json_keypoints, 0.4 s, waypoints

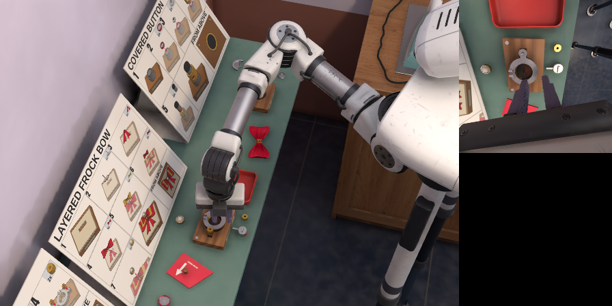R 529 299 74, 0 -1 -100, -83 -56 1, 24. Base. Camera -21 979 1550, 36 -46 -81, -81 -59 -2
{"arm": {"points": [529.4, 300.5, 193.6, 547.5, 311.6, 73.4, 511.0, 287.3, 73.7]}, "base": [0.0, 0.0, 0.000]}

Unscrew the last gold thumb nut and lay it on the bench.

{"arm": {"points": [542.1, 334.3, 193.6, 563.7, 331.5, 73.5, 520.0, 334.9, 73.6]}, "base": [-0.7, 0.2, 0.000]}
